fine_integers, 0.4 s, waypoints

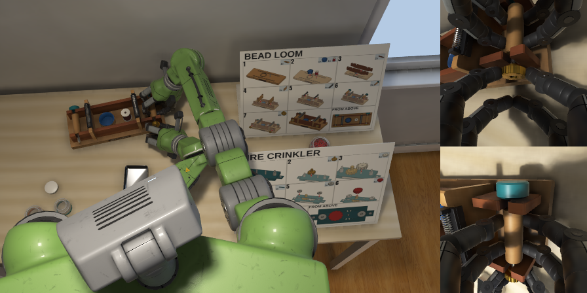R 622 78 47, -8 49 -87, 15 -85 -50, 15, tips 18 -16 145, 18 16 146, -18 15 145, -18 -16 145. L 546 71 38, 58 53 -62, 15 -82 -56, 22, tips 19 19 146, 18 -19 147, -18 -7 143, -18 6 143. Base. Camera -89 -91 1469, 37 -2 -93, -6 -100 0
62182,7825,4725,-26103,-2277,571,1530,1834,-1552,14512,1842,1578,14552,-1842,1550,14542,-1842,-1595,14537,54572,7146,3764,-23890,623,-8269,2204,1881,1867,14623,1842,-1936,14680,-1842,-658,14340,-1842,592,14347,0,0,0

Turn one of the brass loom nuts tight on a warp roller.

62000,7773,4235,-26148,-2264,613,47,1831,633,13382,1842,-1249,13105,-1842,-1156,13309,-1842,1300,13041,54568,7064,3675,-25331,-170,-8927,2788,1900,2133,14640,1842,-2267,14664,-1842,-905,14332,-1842,837,14339,0,-2,-2
